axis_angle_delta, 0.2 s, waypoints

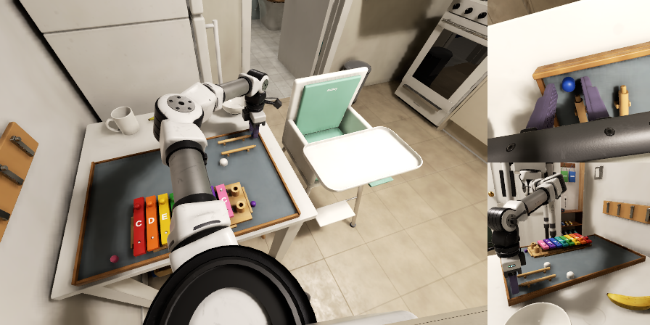R 867 -141 41, 0 1 -100, -99 -16 0, 33. Base. Camera 245 -11 645, 61 -9 -79, -14 -99 0

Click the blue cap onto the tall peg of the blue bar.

position: 0.0 0.0 -0.7; rotation: 0.73 -0.46 -0.50 0.3; gripper: 0.0
base: 0.0 0.0 0.0
